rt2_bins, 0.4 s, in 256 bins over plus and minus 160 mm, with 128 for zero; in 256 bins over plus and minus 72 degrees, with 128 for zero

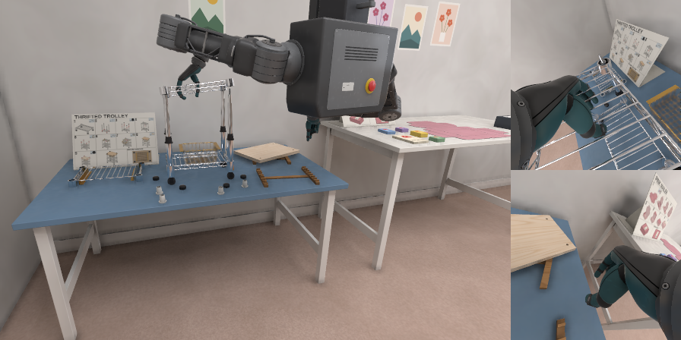R 429 -318 169, 6 2 -100, 56 -83 2, 25, tips 15 19 124, 15 75 126, 6 44 74, -10 40 66. L 619 269 394, 3 -16 -99, -30 -94 14, 45, tips 16 -18 124, 21 -82 124, 4 -76 125, -12 -79 122. Base. Camera -684 762 529, 78 -52 -34, -54 -84 2

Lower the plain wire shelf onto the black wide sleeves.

0 131 130 127 128 128 128 188 128 128 128 128 128 128 128 128 128 128 128 128 134 130 109 131 120 129 174 128 128 128 128 128 129 128 128 128 128 128 128 128 128 128
